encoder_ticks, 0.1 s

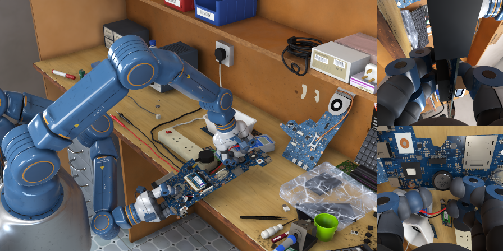R joints 6 40 -4 91 -33 27 -153, 600 -276 927, 36 -4 -93, -91 22 -36, 17, tips 0 -20 108, 15 19 110, -15 18 109. L joints -5 116 31 92 139 106 -67, 394 -238 842, 86 -40 32, -34 2 94, 7, tips 0 19 115, 16 -12 120, -15 -10 119. Torso joints 169. Camera -288 -1274 1800, 50 70 -50, 81 -59 -2
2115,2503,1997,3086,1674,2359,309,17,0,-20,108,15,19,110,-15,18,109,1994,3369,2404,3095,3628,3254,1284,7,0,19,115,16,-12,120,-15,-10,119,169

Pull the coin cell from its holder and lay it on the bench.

2114,2502,1997,3086,1673,2358,309,16,0,-20,108,16,18,110,-16,18,109,1994,3371,2401,3095,3622,3261,1283,0,-1,-2,100,18,11,105,-16,11,103,169
